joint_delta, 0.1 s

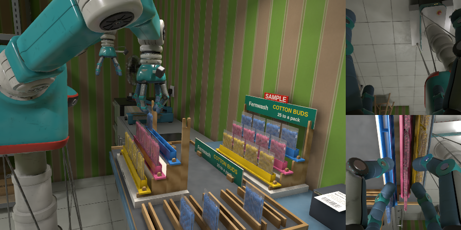R joints 110 85 -91 127 -67 85 111, 348 -296 245, 0 -3 -100, -64 77 -2, 35, tips 0 -24 123, 24 0 123, 0 24 123, -24 0 123. L joints 97 80 -58 122 -59 103 18, 332 269 321, 0 -1 -100, 62 -78 0, 126, tips 0 73 123, 73 0 123, 0 -73 123, -73 0 123. Torso joints 440. Base. Camera 108 -936 372, 43 88 -21, 90 -43 3

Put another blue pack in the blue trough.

R474599484527475499424501i500500500m500500500r500500500 L499500500500499500499500 B500500500
